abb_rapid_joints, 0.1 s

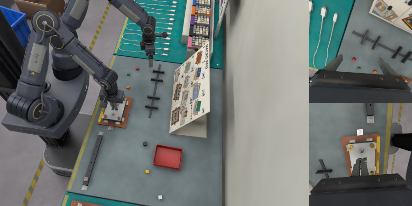R joints -77 67 -62 116 56 48 75, 355 -22 882, 0 -1 -100, -100 0 0, 3. L joints -4 33 -19 97 -13 48 17, 477 299 927, 1 0 -100, 34 -94 1, 110. Torso joints 537. Base. Camera 636 -608 1912, -7 53 -85, 99 16 2
T_ROB_R: MoveAbsJ [-77.0,67.4,-61.7,116.2,55.6,47.8,74.7], vmax, fine, tool0;
T_ROB_R: g_MoveTo 3.0;
T_ROB_L: MoveAbsJ [-4.1,32.8,-18.7,97.3,-12.8,47.6,16.6], vmax, fine, tool0;
T_ROB_L: g_MoveTo 109.6;
Set_torso [537.4];
Set_base [0.0,0.0,0.0];

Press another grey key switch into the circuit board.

T_ROB_R: MoveAbsJ [-76.6,68.9,-60.0,115.0,57.2,47.1,75.2], vmax, fine, tool0;
T_ROB_R: g_MoveTo 0.0;
T_ROB_L: MoveAbsJ [-4.1,32.8,-18.7,97.3,-12.8,47.5,16.6], vmax, fine, tool0;
